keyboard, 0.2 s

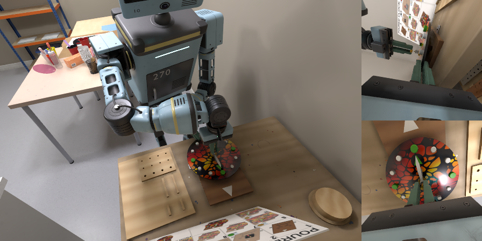R 86 600 453, 0 100 0, -96 0 -28, 11. L 32 651 555, 44 0 -90, -1 100 0, 6. Base. Camera 685, -5 69 72, 100 8 0

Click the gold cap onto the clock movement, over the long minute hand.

R> a1 f4 s1 x11 L> x6
